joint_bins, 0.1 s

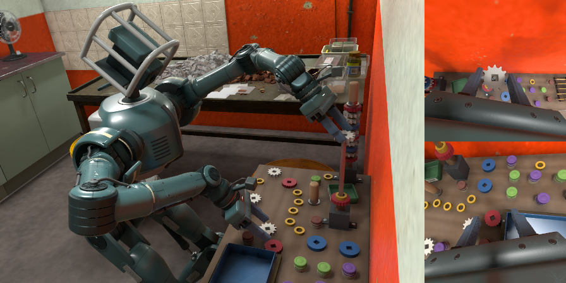R joints 115 53 -124 132 -130 53 77, 463 -161 96, 62 20 -76, 30 -95 -1, 63. L joints 117 13 -99 71 -96 67 52, 637 9 300, 66 -13 -74, -19 -98 1, 50. Torso joints 265. Base. Camera 675 -863 741, -38 80 -46, 92 37 -12

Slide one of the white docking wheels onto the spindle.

128 128 128 128 128 128 128 145 126 129 126 131 125 125 131 105 128 128 128 128
